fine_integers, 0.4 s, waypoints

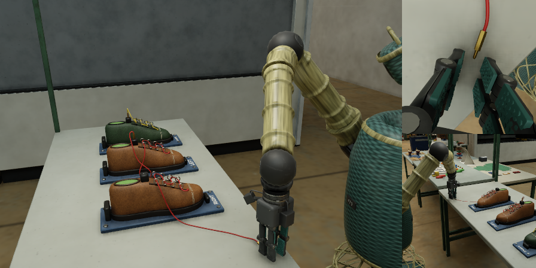R 544 259 840, 0 0 -100, -84 -54 0, 24. Camera 767 969 1426, -6 -94 -35, -100 7 -1
54374,25921,84005,-27530,15123,83,2394

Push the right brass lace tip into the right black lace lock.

54629,25532,84510,-27057,14864,1575,2400
